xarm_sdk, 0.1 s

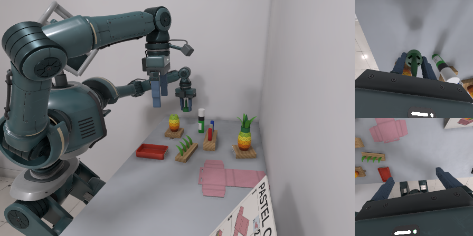R 403 -107 358, 0 0 -100, 0 -100 0, 110. L 428 512 116, 2 1 -100, 91 -40 2, 39. Base. Camera 527 -745 535, -11 93 -35, 99 11 -3
right.set_servo_cartesian([402.7, -107.2, 358.2, -179.9, 0.0, -0.1])
right.set_gripper_position(850)
left.set_servo_cartesian([427.9, 512.2, 116.4, 179.1, -0.8, 66.2])
left.set_gripper_position(299)
base.move(0.0, 0.0, 0.0)

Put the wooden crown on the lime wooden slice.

left.set_servo_cartesian([414.7, 486.7, 129.4, 178.7, -0.5, 84.2])
left.set_gripper_position(239)
